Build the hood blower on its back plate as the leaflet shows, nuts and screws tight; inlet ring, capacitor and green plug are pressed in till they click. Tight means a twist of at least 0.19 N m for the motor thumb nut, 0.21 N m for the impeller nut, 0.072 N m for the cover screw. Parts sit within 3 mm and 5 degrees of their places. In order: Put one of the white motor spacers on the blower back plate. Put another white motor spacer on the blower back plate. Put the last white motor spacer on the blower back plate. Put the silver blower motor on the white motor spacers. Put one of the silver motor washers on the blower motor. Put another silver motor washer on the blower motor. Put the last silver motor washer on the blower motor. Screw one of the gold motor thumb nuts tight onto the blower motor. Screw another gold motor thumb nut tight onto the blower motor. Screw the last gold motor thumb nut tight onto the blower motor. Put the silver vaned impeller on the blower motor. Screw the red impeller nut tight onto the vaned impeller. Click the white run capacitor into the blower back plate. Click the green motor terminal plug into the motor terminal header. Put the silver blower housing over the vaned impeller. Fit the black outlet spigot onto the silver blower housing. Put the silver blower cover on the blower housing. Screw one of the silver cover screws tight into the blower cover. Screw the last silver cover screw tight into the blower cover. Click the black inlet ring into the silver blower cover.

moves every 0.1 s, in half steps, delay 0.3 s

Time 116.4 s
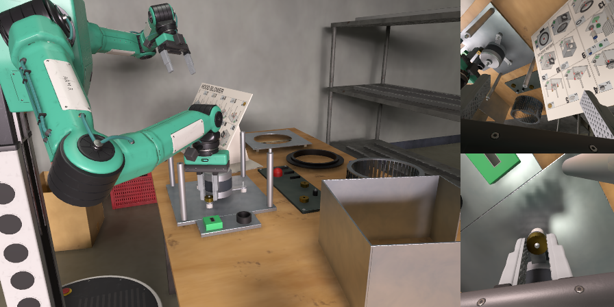C517 R480596471501600500402501517032e435543388 L456522567532588465553514584110e402499667

hold
R498482500500500500505
R498464500
R500438500
R502420500
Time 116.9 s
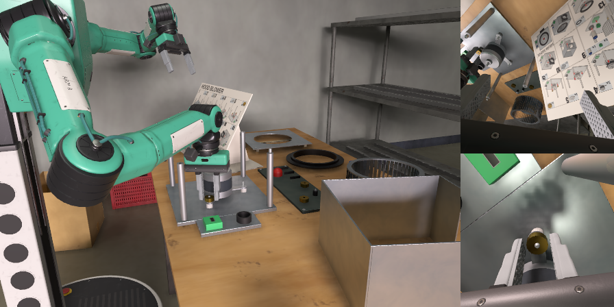C517 R480596471501600501402501518031e435543388 L456522567532588465553514584110e402499667

R515410493
R533414484
R562442470
R585476462
R597500457
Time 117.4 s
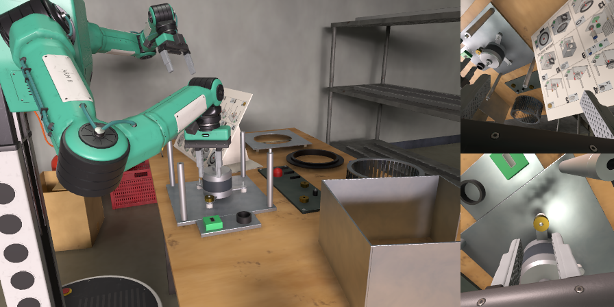C517 R482578470502600501402501518036e438538387 L456522567532588465553514584110e402499667

R599510457
R599514459
R601516465
R602518471
R604520479498500500500
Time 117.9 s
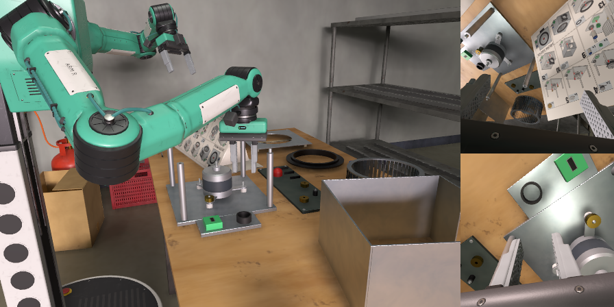C517 R506574460501600501402500518036e445534388 L456522567532588465553514584110e402499667

R603524495
R597528515
R581530544
R559530570
R532528586
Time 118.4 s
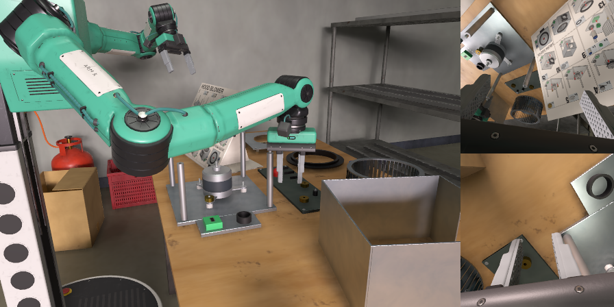C517 R533580455500600501402499518036e455535399 L456522567532588465553514584110e402499667

R510526583
R500524558
R498524532
R499516512500500500500
hold
